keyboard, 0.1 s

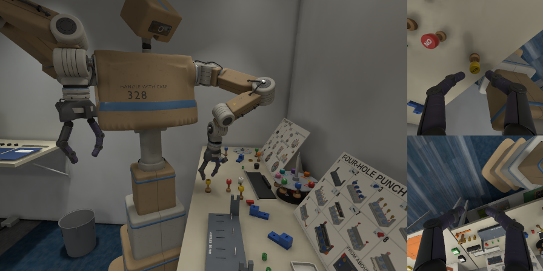R -318 202 544, 0 100 0, 48 0 88, 40, tips 0 -29 146, 0 28 147. L 29 428 901, -14 98 15, -75 0 -66, 38, tips 0 28 146, 0 -27 146. Base. Camera 1291, 0 26 97, 100 -1 0

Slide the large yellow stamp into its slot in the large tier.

L> d1 f7 x1
